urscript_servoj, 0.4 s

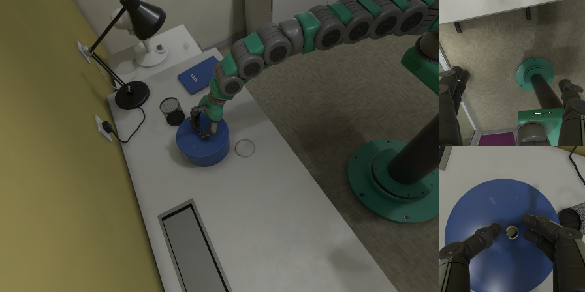R joints -1 26 3 3 0 19 65, 994 -277 122, 56 -4 -83, 27 -94 22, 28, tips 0 -24 145, 12 20 146, -12 23 147. L joints 2 3 5 21 -10 28 79, 514 284 347, 0 0 -100, -14 -99 0, 126, tips 0 75 145, 12 -74 147, -12 -74 147. Camera 996 252 854, -5 -51 -86, -93 35 -15
servoj([-0.0206, 0.4520, 0.0609, 0.0539, -0.0023, 0.3253, 1.1273]) # right
rq_move(198) # right
set_thumb([0.000, -0.024, 0.145]) # right
set_index([0.012, 0.020, 0.146]) # right
set_middle([-0.012, 0.023, 0.147]) # right
servoj([0.0400, 0.0602, 0.0868, 0.3683, -0.1714, 0.4955, 1.3736]) # left
rq_move(0) # left
set_thumb([0.000, 0.075, 0.145]) # left
set_index([0.012, -0.074, 0.147]) # left
set_middle([-0.012, -0.074, 0.147]) # left

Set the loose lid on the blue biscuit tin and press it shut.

servoj([-0.0257, 0.4144, 0.0636, 0.0713, -0.0191, 0.3389, 1.1306]) # right
rq_move(162) # right
set_thumb([0.000, -0.032, 0.145]) # right
set_index([0.012, 0.031, 0.147]) # right
set_middle([-0.012, 0.031, 0.147]) # right
